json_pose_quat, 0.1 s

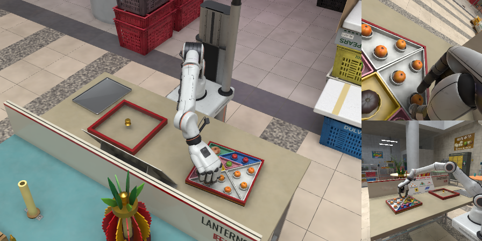R 648 459 44, 0 0 -100, 23 97 0, 14, tips 21 40 176, 22 88 179, 9 62 101, -14 58 90, -31 56 81. Base. Camera 1650 963 1348, -63 -41 -66, -56 83 2
{"arm": {"position": [0.648, 0.459, 0.044], "rotation": [0.000, -0.117, -0.993, 0.002], "gripper": 0.014, "thumb": [0.021, 0.040, 0.176], "index": [0.022, 0.088, 0.179], "middle": [0.009, 0.062, 0.101], "ring": [-0.014, 0.058, 0.090], "little": [-0.031, 0.056, 0.081]}, "base": [0.000, 0.000, 0.000]}

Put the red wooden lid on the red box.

{"arm": {"position": [0.648, 0.459, 0.066], "rotation": [-0.002, -0.115, -0.993, 0.001], "gripper": 0.018, "thumb": [0.021, 0.038, 0.176], "index": [0.021, 0.093, 0.179], "middle": [0.009, 0.062, 0.103], "ring": [-0.014, 0.058, 0.091], "little": [-0.031, 0.056, 0.082]}}
